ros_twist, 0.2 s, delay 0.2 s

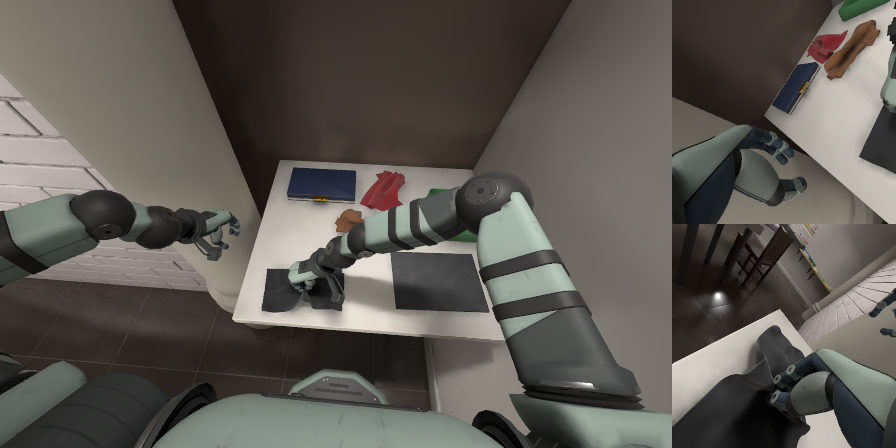R 380 114 14, -1 0 -100, -2 100 0, 0, tips 12 30 105, 20 41 105, 6 43 106, -8 35 49. L 432 287 152, 0 0 -100, -98 19 0, 26, tips 13 -20 104, 20 -58 105, 5 -59 105, -8 -33 56. Base. Head 5 54. Camera 126 8 670, 58 5 -81, 8 -100 0

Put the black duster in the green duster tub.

right_twist: {linear: {x: -0.004, y: -0.001, z: 0.031}, angular: {x: 0.00, y: 0.00, z: 0.00}}
right_gripper: {position: 0.000}
right_thumb: {thumb_x: 0.000, thumb_y: 0.000, thumb_z: 0.000}
right_index: {index_x: 0.000, index_y: 0.000, index_z: 0.000}
right_middle: {middle_x: 0.000, middle_y: 0.000, middle_z: 0.000}
right_ring: {ring_x: 0.000, ring_y: 0.005, ring_z: -0.003}
left_twist: {linear: {x: 0.000, y: 0.000, z: 0.000}, angular: {x: 0.00, y: 0.00, z: 0.00}}
left_gripper: {position: 0.027}
left_thumb: {thumb_x: 0.000, thumb_y: 0.000, thumb_z: 0.000}
left_index: {index_x: 0.000, index_y: 0.000, index_z: 0.000}
left_middle: {middle_x: 0.000, middle_y: 0.000, middle_z: 0.000}
left_ring: {ring_x: 0.000, ring_y: 0.000, ring_z: 0.000}
cmd_vel: {linear: {x: 0.000, y: 0.000}, angular: {z: 0.00}}
head: {pan: 0.00, tilt: 0.00}
